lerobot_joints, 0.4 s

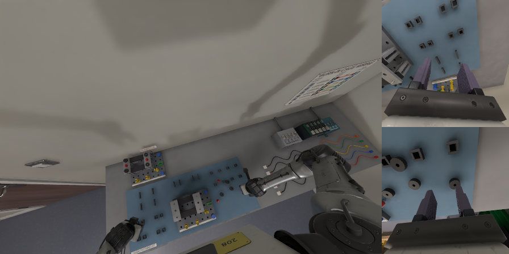R joints 31 54 -124 95 5 -36 -74, 110 -360 69, 0 0 -100, -1 -100 0, 40. L joints -27 54 -38 121 19 -65 21, 133 308 186, 0 0 -100, 53 85 0, 54. Torso joints 743. Base. Camera 218 -19 1011, 41 -13 -90, -30 -95 0
{"right_j1.pos": 31.3, "right_j2.pos": 53.5, "right_j3.pos": -123.8, "right_j4.pos": 95.2, "right_j5.pos": 5.0, "right_j6.pos": -36.0, "right_j7.pos": -74.0, "right_grip.pos": 43, "left_j1.pos": -27.3, "left_j2.pos": 54.4, "left_j3.pos": -37.6, "left_j4.pos": 121.2, "left_j5.pos": 18.9, "left_j6.pos": -65.1, "left_j7.pos": 21.1, "left_grip.pos": 58, "t1.pos": 743.4, "forward.pos": 0.0, "left.pos": 0.0, "turn_left.pos": 0.0}

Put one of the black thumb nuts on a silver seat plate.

{"right_j1.pos": 30.0, "right_j2.pos": 53.7, "right_j3.pos": -123.4, "right_j4.pos": 90.8, "right_j5.pos": 3.8, "right_j6.pos": -31.8, "right_j7.pos": -73.5, "right_grip.pos": 43, "left_j1.pos": -27.3, "left_j2.pos": 54.4, "left_j3.pos": -37.6, "left_j4.pos": 121.1, "left_j5.pos": 18.9, "left_j6.pos": -65.1, "left_j7.pos": 21.1, "left_grip.pos": 58, "t1.pos": 743.4, "forward.pos": 0.0, "left.pos": 0.0, "turn_left.pos": 0.0}
